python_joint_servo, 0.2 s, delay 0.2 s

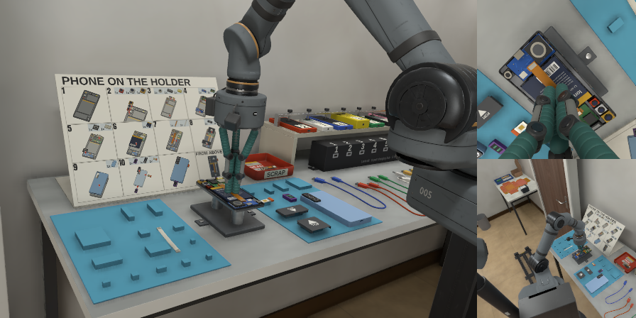R joints -5 70 36 106 -11 43 -2, 370 -320 74, 0 0 -100, 97 26 0, 2. Torso joints 746. Base. Camera 647 439 390, -34 -89 -30, -94 32 10
arm.servo_j([-0.085, 1.224, 0.632, 1.854, -0.196, 0.759, -0.030])
arm.gripper.move(0.002)
torso.move(0.746)
base.move(0.000, 0.000, 0.000)

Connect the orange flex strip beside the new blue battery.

arm.servo_j([-0.088, 1.226, 0.677, 1.852, -0.186, 0.715, -0.014])
arm.gripper.move(0.000)
torso.move(0.745)
base.move(0.000, 0.000, -0.001)
